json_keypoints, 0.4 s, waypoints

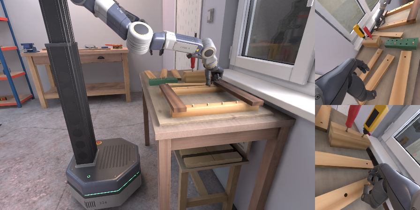R 663 -211 809, 4 4 -100, 74 67 6, 8, tips 18 30 106, 18 63 108, 6 43 71, -10 40 62, -22 40 55. L 438 284 938, 0 0 -100, -82 57 0, 60, tips 15 -9 125, 23 -84 126, 6 -84 125, -10 -40 66, -22 -39 59. Base. Camera 252 -1034 1065, 13 91 -39, 99 -15 -2
{"right": {"points": [658.0, -216.1, 929.0, 652.8, -220.6, 808.4, 673.6, -201.9, 810.0], "thumb": [17.8, 30.3, 106.3], "index": [18.1, 63.3, 107.9], "middle": [6.2, 43.2, 71.0], "ring": [-9.9, 40.1, 61.5], "little": [-22.0, 40.0, 55.0]}, "left": {"points": [438.7, 283.9, 1057.6, 405.5, 307.3, 937.7, 471.4, 261.1, 937.5], "thumb": [15.2, -8.9, 124.6], "index": [23.2, -84.5, 125.8], "middle": [6.4, -84.4, 125.4], "ring": [-9.8, -40.4, 66.3], "little": [-21.7, -39.5, 59.1]}, "base": [0.0, 0.0, 0.000]}

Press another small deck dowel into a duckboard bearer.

{"right": {"points": [657.4, -217.2, 939.0, 652.3, -221.5, 818.4, 672.8, -203.1, 820.0], "thumb": [17.8, 30.1, 106.3], "index": [18.1, 63.4, 107.9], "middle": [6.2, 43.3, 73.8], "ring": [-9.9, 40.0, 64.9], "little": [-20.9, 38.7, 59.6]}, "left": {"points": [438.9, 283.8, 1057.5, 405.5, 307.3, 937.6, 471.8, 260.9, 937.3], "thumb": [15.3, -9.0, 124.6], "index": [23.2, -84.6, 125.8], "middle": [6.3, -84.6, 125.4], "ring": [-9.8, -40.4, 66.4], "little": [-21.5, -39.5, 59.2]}}
